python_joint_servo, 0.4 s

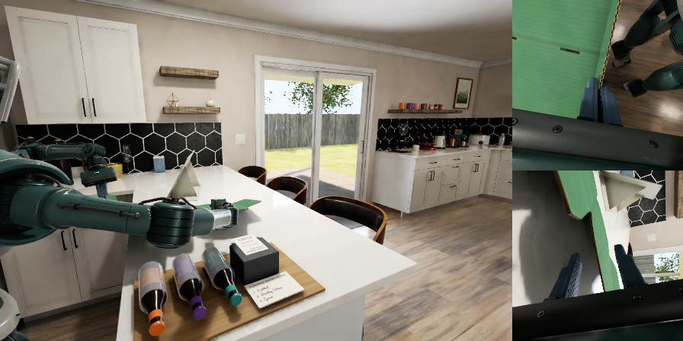R joints 73 67 -92 83 -6 36 -7, 578 -287 111, 57 77 -27, 21 18 96, 44. L joints 99 45 -91 117 120 -68 -58, 348 51 182, -20 -49 -85, -82 56 -13, 3. Torso joints 454. Base. Camera -129 -878 466, 86 47 -20, 48 -88 -1
right.servo_j([1.265, 1.174, -1.606, 1.441, -0.103, 0.623, -0.114])
right.gripper.move(0.044)
left.servo_j([1.736, 0.782, -1.595, 2.047, 2.092, -1.181, -1.010])
left.gripper.move(0.003)
torso.move(0.454)
base.move(0.000, 0.000, 0.000)

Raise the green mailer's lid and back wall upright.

right.servo_j([1.233, 0.982, -1.601, 1.322, -0.047, 0.551, -0.177])
left.servo_j([1.731, 0.784, -1.594, 2.044, 2.098, -1.179, -1.016])
left.gripper.move(0.001)
